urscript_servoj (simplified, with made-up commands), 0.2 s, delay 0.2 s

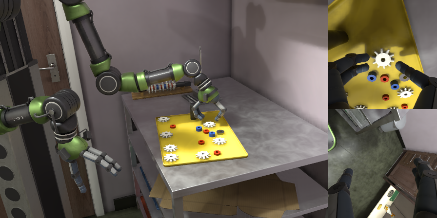R joints 4 -35 140 0 -110 1, 304 -239 904, 57 -6 -82, 82 -7 57, 126, tips 0 -75 146, 12 74 147, -12 74 147. L joints 17 7 92 22 -65 145, 559 331 830, 0 0 -100, 97 -25 0, 50, tips 0 34 131, 12 -33 132, -12 -33 132. Torso joints 660. Base. Camera 699 -939 1435, -24 89 -39, 97 22 -7
right: servoj([0.0707, -0.6170, 2.4520, -0.0014, -1.9236, 0.0207])
right: rq_move(0)
right: set_thumb([0.000, -0.075, 0.146])
right: set_index([0.012, 0.074, 0.147])
right: set_middle([-0.012, 0.074, 0.147])
left: servoj([0.3026, 0.1276, 1.6057, 0.3826, -1.1407, 2.5301])
left: rq_move(153)
left: set_thumb([0.000, 0.034, 0.131])
left: set_index([0.012, -0.033, 0.132])
left: set_middle([-0.012, -0.033, 0.132])
set_torso([0.660])
set_base([0.000, 0.000, 0.0000])

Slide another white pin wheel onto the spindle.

left: servoj([0.3053, 0.1314, 1.5685, 0.3849, -1.1085, 2.5229])
left: rq_move(152)
left: set_thumb([0.000, 0.035, 0.131])
left: set_middle([-0.012, -0.034, 0.133])
